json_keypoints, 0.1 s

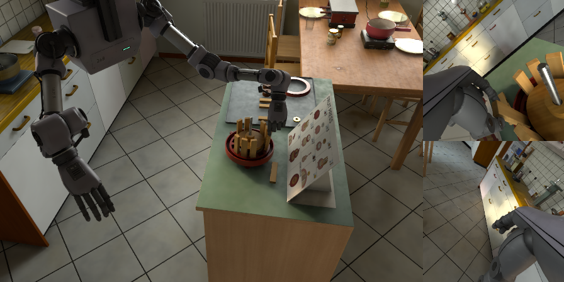R 592 -425 1182, 0 0 -100, 100 0 0, 96, tips 15 -12 123, 26 105 124, 5 106 125, -16 106 122, -40 102 103. L 641 346 966, 4 -1 -100, -54 84 -3, 12, tips 15 -27 124, 22 -63 125, 5 -45 65, -12 -42 58, -28 -39 53. Base. Camera 1247 -609 1929, -53 52 -67, 72 70 -3
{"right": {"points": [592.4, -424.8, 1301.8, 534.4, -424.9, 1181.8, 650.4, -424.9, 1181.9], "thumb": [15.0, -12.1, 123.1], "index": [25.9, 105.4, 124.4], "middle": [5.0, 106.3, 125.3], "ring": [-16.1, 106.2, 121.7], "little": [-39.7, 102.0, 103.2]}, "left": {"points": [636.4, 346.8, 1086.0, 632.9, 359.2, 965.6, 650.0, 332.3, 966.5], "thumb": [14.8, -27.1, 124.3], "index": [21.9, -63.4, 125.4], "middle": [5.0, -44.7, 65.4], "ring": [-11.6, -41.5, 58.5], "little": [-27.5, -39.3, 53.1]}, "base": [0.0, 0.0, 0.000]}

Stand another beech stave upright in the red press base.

{"right": {"points": [592.3, -424.8, 1301.8, 534.3, -424.9, 1181.8, 650.3, -424.9, 1181.8]}, "left": {"points": [634.2, 346.7, 1085.0, 634.0, 354.1, 964.8, 644.5, 337.1, 965.4], "thumb": [15.9, -33.3, 123.2], "index": [21.9, -57.5, 123.8], "middle": [5.0, -44.8, 65.3], "ring": [-11.7, -41.5, 58.6], "little": [-27.5, -39.3, 53.5]}, "base": [-0.1, -0.2, 0.000]}
